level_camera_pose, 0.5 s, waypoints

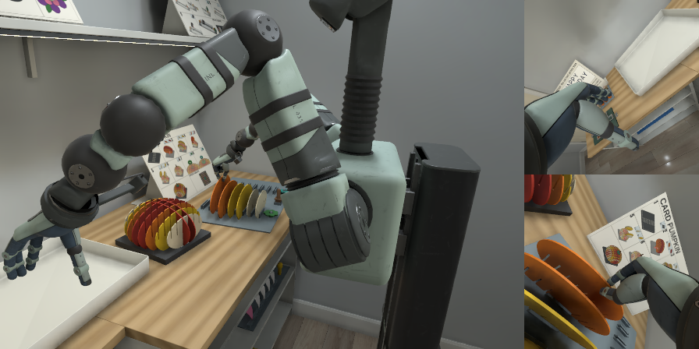R -138 475 1365, 4 99 16, -97 0 25, 0, tips 13 33 104, 14 44 105, 5 38 53, -8 35 48. L -279 309 455, 0 100 0, 96 0 -27, 81, tips 13 10 103, 18 -89 104, 3 -89 105, -11 -90 102. Base. Camera 607, 1 31 95, 100 -4 0
R466619591504599516403500525000t500500500i500500500m500500500r500500500 L430577364500600500596500473081t500500500i500500500m500500500r500500500 B500500500

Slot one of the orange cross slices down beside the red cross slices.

R461600572504599516403500525000t501509497i501491497r500501499 L430577363500600500596500473081
